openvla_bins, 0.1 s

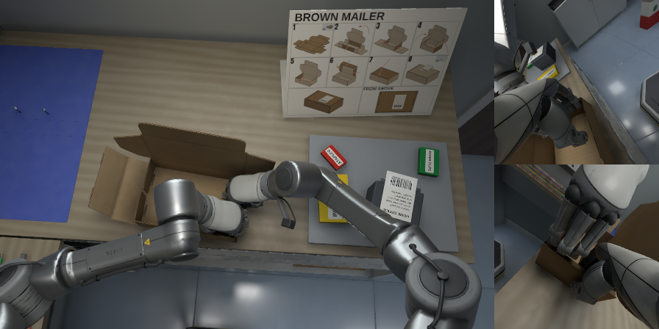R -9 101 1006, -1 33 94, -99 -12 3, 4, tips 18 47 129, 23 66 134, 6 66 134, -12 66 132. L -67 149 932, -21 27 94, -98 -8 -20, 48, tips 13 -18 134, 25 -83 136, 7 -81 135, -11 -84 131. Base. Camera 1882, 0 -33 -94

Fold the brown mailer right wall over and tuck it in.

128 128 128 128 128 128 0 128 128 128 128 128 128 128 128 128 128 128 128 128 128 127 128 128 128 150 128 128 128 128 128 128 128 128 128 128 128 128 128 128 128
